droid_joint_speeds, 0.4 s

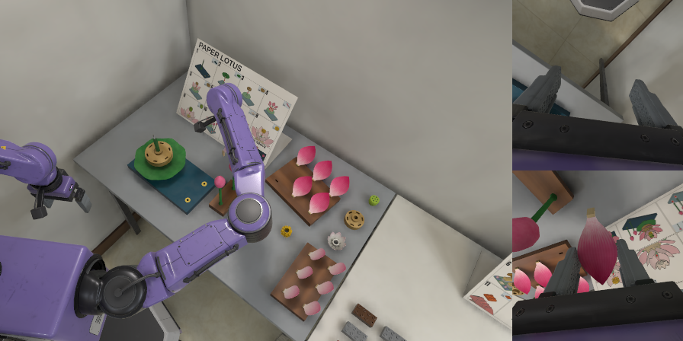R joints 108 58 75 83 -56 -108 110, 583 -397 178, 11 -13 -99, 79 61 1, 51. L joints 158 10 53 128 -16 -59 87, 300 20 179, 0 0 -100, 0 100 0, 94. Torso joints 646. Base. Camera -79 -472 1085, 53 0 -85, 10 -99 7

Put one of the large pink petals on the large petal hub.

[0.10, -0.58, -0.08, 0.02, 0.23, -0.04, 0.81, 0.47, 0.00, 0.00, 0.00, 0.00, 0.00, 0.00, 0.00, 0.00, -0.001, 0.000, 0.000, 0.000]
